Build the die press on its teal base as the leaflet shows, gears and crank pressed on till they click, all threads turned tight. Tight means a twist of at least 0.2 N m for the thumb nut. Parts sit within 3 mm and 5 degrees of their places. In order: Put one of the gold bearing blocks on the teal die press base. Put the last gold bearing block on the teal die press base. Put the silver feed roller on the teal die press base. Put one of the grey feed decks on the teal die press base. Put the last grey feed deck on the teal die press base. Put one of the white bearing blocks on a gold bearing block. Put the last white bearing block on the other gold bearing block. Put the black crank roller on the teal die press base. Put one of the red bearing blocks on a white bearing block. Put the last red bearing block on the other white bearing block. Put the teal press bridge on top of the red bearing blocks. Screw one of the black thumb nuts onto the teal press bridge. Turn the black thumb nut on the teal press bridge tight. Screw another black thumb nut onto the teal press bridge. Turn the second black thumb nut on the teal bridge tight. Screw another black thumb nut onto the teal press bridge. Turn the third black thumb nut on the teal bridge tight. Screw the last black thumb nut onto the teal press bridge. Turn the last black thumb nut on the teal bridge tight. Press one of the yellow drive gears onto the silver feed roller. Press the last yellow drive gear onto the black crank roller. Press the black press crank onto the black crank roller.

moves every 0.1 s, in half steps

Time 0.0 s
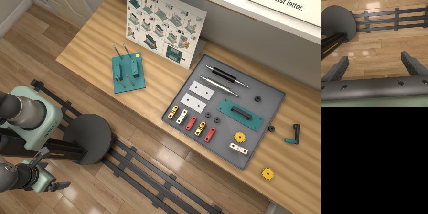C571 R380679244500600500583500444110e321592306

hold
R507502505500496500500
R519508512498492500500
R539516526495484503500
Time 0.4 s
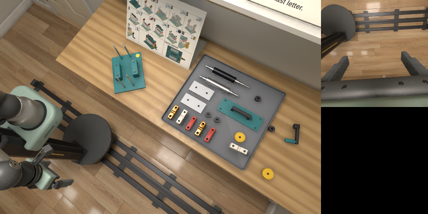C571 R383680245500600499586500448110e322592306

R561524541493474504500
R578530554491466504500
R588534560489462505500
R592534561486460503500
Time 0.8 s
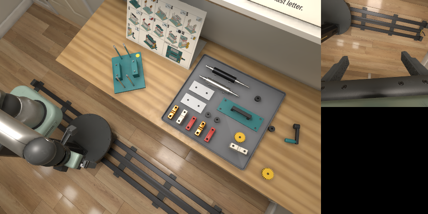C571 R401687257497600491596500473110e331595309

R594534561486458503500
R592534561488460501500
R592536563487460499500
R592534563487460499500
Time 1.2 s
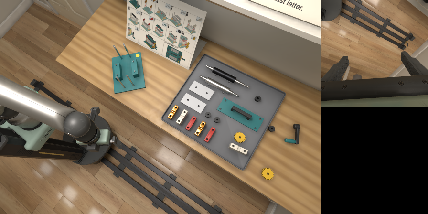C571 R422695271501598480600500504110e343600313

R596534562489460498470
R596536560489460496500
R594534562487460495500
R595534564488460494500
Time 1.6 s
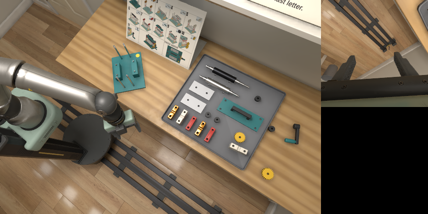C571 R444702285510596473594500535080e356607319

R596534562488460494500
R596534562488460492500
R597534564490460492500
R597534564492460492500
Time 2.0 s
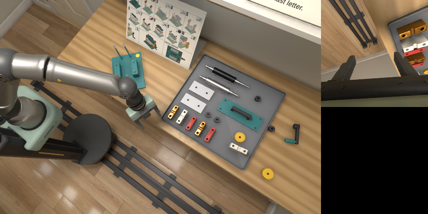C571 R465710299523593470579500562080e368617324

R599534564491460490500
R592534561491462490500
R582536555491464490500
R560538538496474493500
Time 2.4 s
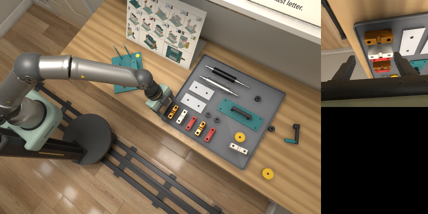C571 R484719313537589473558501581080e378630327

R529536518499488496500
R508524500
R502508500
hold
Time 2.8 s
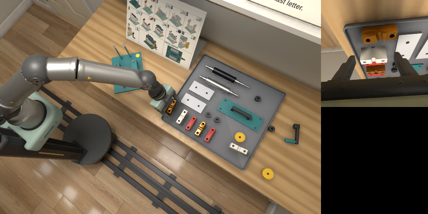C571 R487723314538589474556500583080e381634327

hold
R498498502
R493494514500494498500
R488496527500488498508
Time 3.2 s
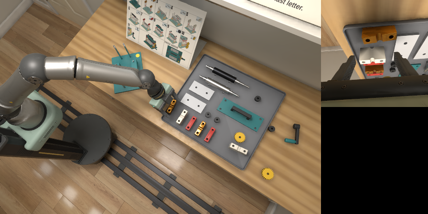C571 R486722316540588475553500584080e380633328

R486526530500486500500
R490558527500488500500
R495558515e510522518
R497542505
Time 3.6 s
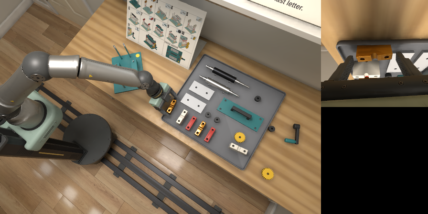C571 R484732320542588478548500588088e381635331

R498522500
R500508500
hold
hold
R500500500500500500471
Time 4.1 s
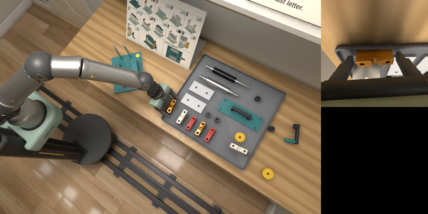C571 R484734320542588478548500588088e382636331

hold
hold
hold
R500496500
R498482500
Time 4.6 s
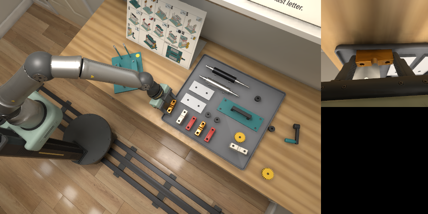C571 R484734320542588478548500588072e382636331

R495462505500502500500
R481436523500508500500
R464420547500514500500
R449414563500522500500
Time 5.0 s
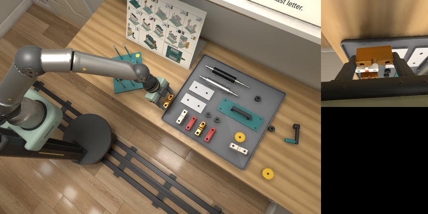C571 R480722325540588475553500585072e376629335

R438420572500526500500
R436424578498528500500
R434426579498530500500
R432430581500530500500
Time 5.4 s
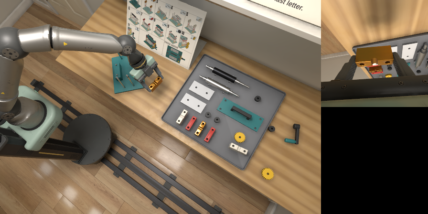C571 R466706342534588467570500572072e363620346

R429436584500530500500
R426448589500532500500
R425460593500534500500
R423472594498534500500
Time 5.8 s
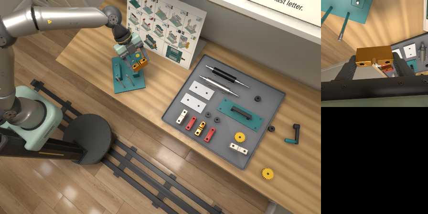C571 R450694362525588461585500553072e353616355

R420484596498534500500
R418496599500536500500e472516556
R420502596500536500500
R423508592498532500500
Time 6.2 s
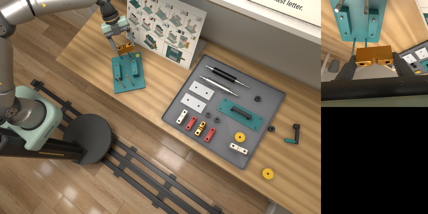C571 R432693383514588455596500529072e347619367

R432514581498528500500
R457522555500520500500
R481528523
R495520503
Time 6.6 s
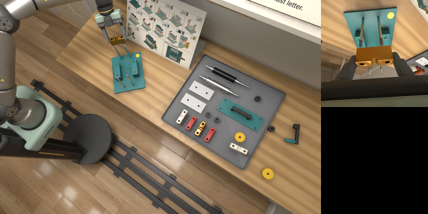C571 R422698395507588453599500515072e346624373

hold
hold
hold
R496498501500502498500
R494498501
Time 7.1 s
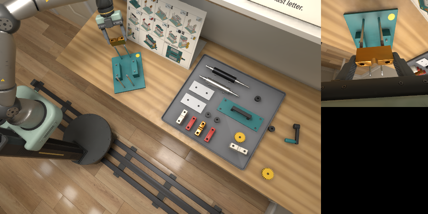C571 R421699395507588453599500514072e345624373

R496504501
R498514500
R498522500
R500526500
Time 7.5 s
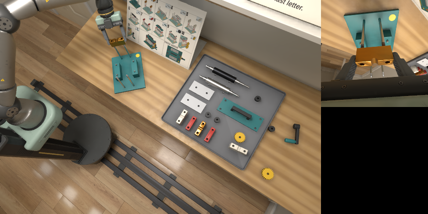C571 R421700396507588453599500514072e345624374

R500534500
R500542500
R500542498
R500534498
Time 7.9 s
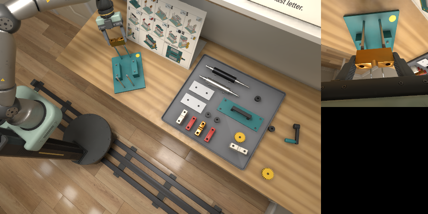C571 R421702396508588452599499514072e346625375

hold
hold
R499524496500500502500
R500516492498500502500
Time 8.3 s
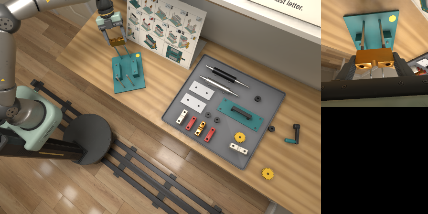C571 R421702396508587452599499514072e345625375

R499510488496498501500
R499504486
R500504490496500501500
R501504494
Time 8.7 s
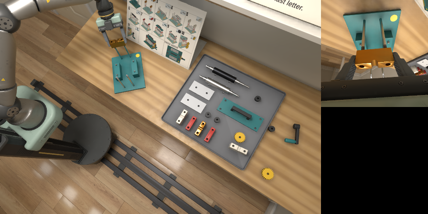C571 R420703395508587451599500515072e345625375

R501512494
R503516493
R503516493
R503512493
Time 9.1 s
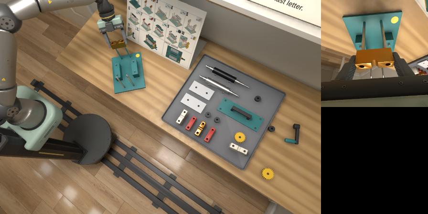C571 R420706395508587451599500515072e345626375

R503508493
hold
hold
R502498491
R502494489
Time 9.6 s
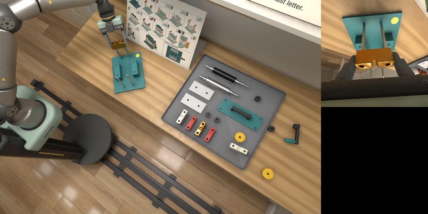C571 R420706395508587451599499515072e345626375

R502498489
R504502489
R504504489
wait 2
R504498489
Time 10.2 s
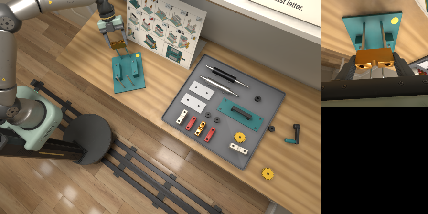C571 R420706395508587451599499515072e345625375

R504492489
R504498489
R504504489
hold
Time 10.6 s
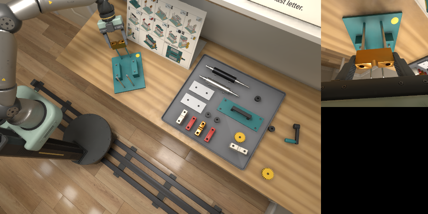C571 R420706395508587451599500515072e346625375

hold
R503498485
R505494485
R504498483
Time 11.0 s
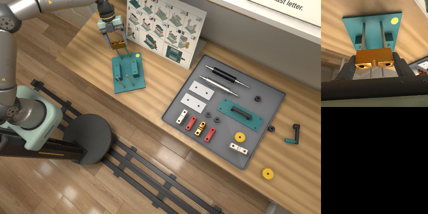C571 R420706395508587452599499515072e345625375

R505502485
R505504485
hold
hold
R504498483
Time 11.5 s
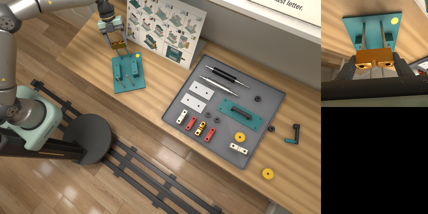C571 R420706395508587452599499515072e345625375

R504492483496502499500
R504498483
R504502483
R504504483
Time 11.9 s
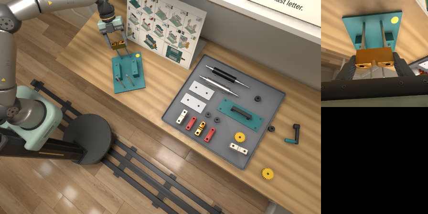C571 R421706394508587452599499514072e346625375

hold
hold
R505498487
R506494488
R506498488496498499500
R506504488
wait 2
R504498489
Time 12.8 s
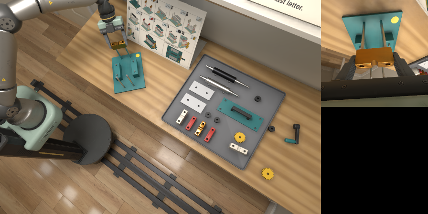C571 R421706394507587451599500515072e346625375

R502494489
R502498489
R502504489
hold
R502504491496500501500
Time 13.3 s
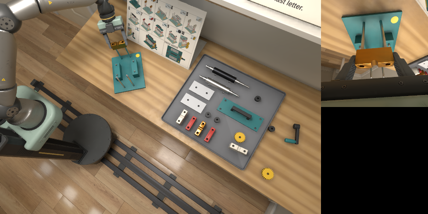C571 R421706394508587451599499515072e345625375

hold
hold
R504498491
R504494491
R504498491
R504504491
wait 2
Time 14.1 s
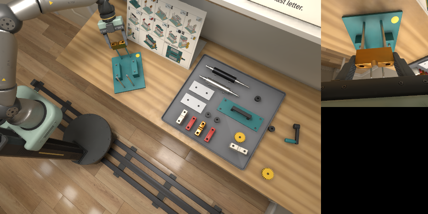C571 R421706394507587451599500514072e346626375

R504498491
R505494493
R505498493
R503504493
R503506493
hold
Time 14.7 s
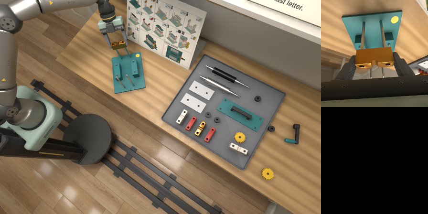C571 R421706394507587451599500515072e346626375

R503504493498498498500
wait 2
R502498491
R500494492
R500498492
R500504492
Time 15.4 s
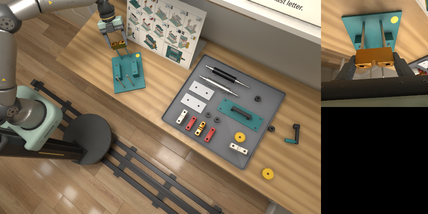C571 R421706394508587451599499515072e345625375

R500506492
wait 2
R499498496
R500490500496500501500
R498490502
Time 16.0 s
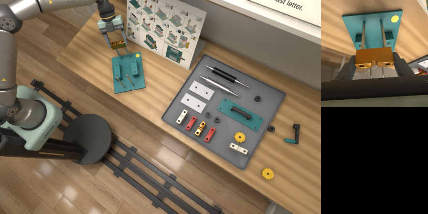C571 R421705394507586450599500515072e346626375

R500494502
hold
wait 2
R500502500
R500506500500502500500
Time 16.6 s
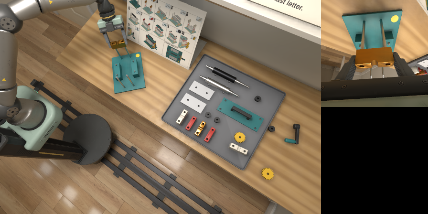C571 R421706395507586450599500515072e346626375

R498508500
R498506500
hold
hold
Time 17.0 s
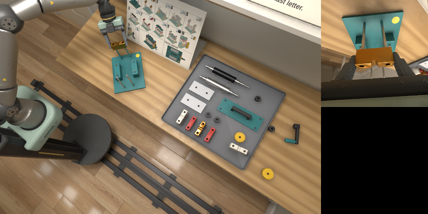C571 R420707395507586450599500514072e346627376

hold
R500510500e495504507
R500526500e498510511
R500544500500500500500e505516511
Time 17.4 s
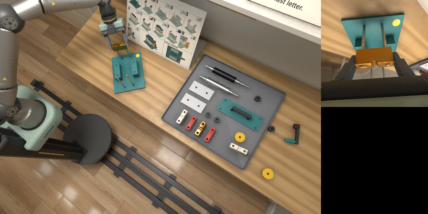C571 R420712395507586450599500514072e346628377

R500556500
R500560500
R500558500
R500556500
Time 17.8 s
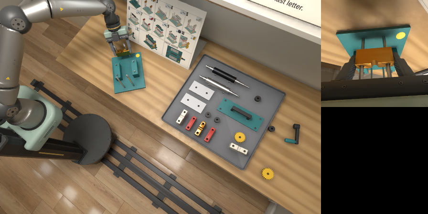C571 R421725395507586450599500514072e348633380

R500552500
R500538500
R500522500
R500508500
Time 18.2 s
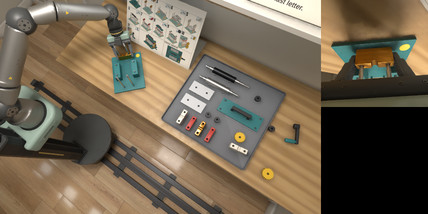C571 R421733395507586450599500514072e350637382

hold
R498498500
hold
R500500500500500500514
hold
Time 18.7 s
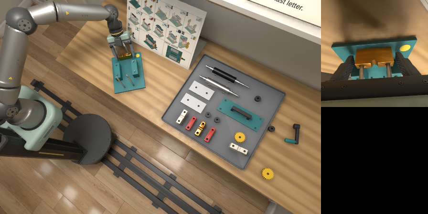C571 R421733394507586450599500514086e350637382

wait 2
R498498502
R498488511504502499500
R499474521508506498500
R498450535512514497500
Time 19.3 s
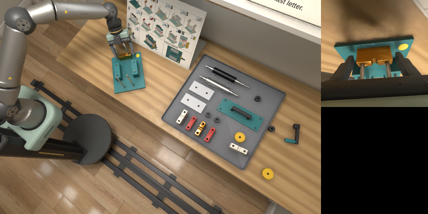C571 R420730397507588452599499512086e350636381

R496430552518518496500
R494414563519520494500
R492406561519522494500
R479404534513516495500
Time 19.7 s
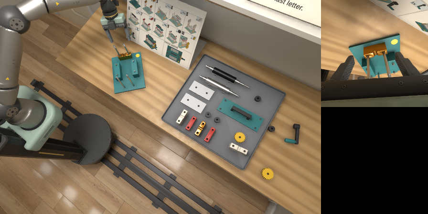C571 R419712410504593464600494496086e348631378

R466404495
R454426451495494503500
R448452416485482507500e445432457
R448466397479474507500
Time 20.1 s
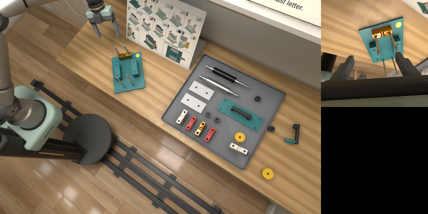C571 R410696401505592462600495500086e338616370

R452474398479464505500
R468482423484442504500
R483490455490424502500
R496496482494434501500
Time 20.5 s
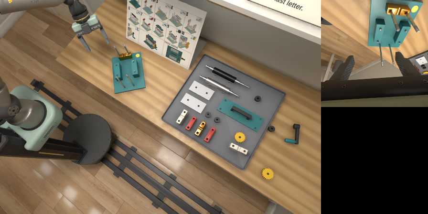C571 R402691384520588457591499541086e326603357

R502498498498454500500
R503500503500476500500
R500500500
hold
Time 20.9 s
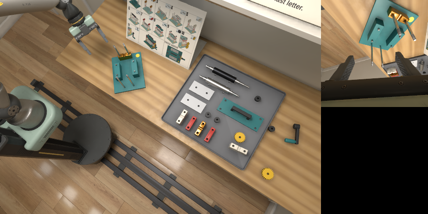C571 R402691384529588461580500560086e323600353

hold
hold
B500496500
B500490500
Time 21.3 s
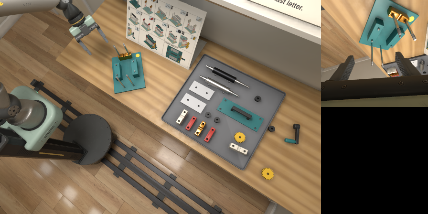C571 R403691383529587461580500560086e324600353

B500482500
B500475500
B500468500
B500462500
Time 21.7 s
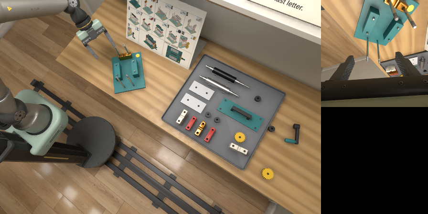C571 R413691376529587461580500560086e333600347

B499456501
B499451501
B500446500
B500442500
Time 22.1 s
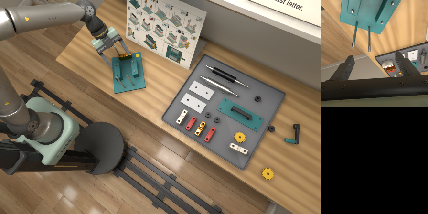C571 R432691364529587461580500560086e350600335

R500500500 B500438501
B499435501
B499433500
B500431500
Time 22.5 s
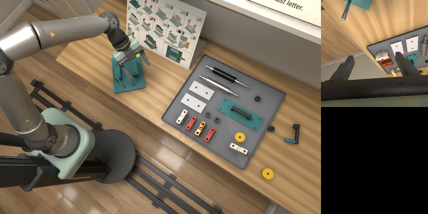C571 R456691347529588462580499560086e374600319

B500430501
B499430501
B499431500
B500432500
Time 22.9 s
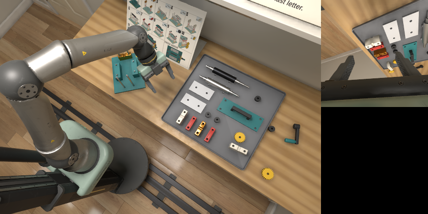C571 R482691330529588462580500560086e400600301

B499434501
B499437501
B500440500
B499444500
